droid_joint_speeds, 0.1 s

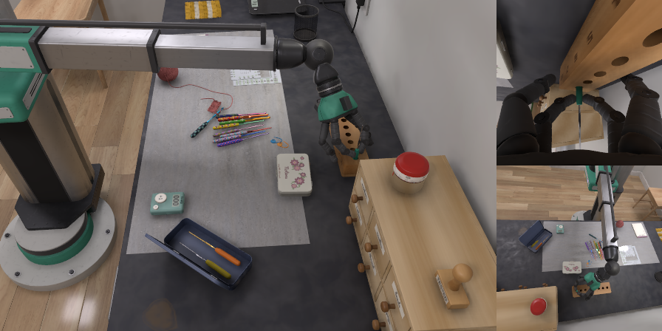R joints -82 260 265 -36 -67 -28, 334 1073 54, 59 31 -74, -47 88 0, 97, tips 18 -43 147, 18 70 147, -18 12 144, -18 -12 144. Torso joints 657. Camera 1056 800 801, -68 2 -73, 5 100 -3

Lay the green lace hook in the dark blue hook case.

[0.00, 0.000, 0.000, 0.00, 0.00, 0.00, 0.23, 0.000, 0.000, 0.000, 0.000, 0.000, 0.000, 0.000, 0.000, 0.000, 0.000, 0.000, 0.000, 0.085]
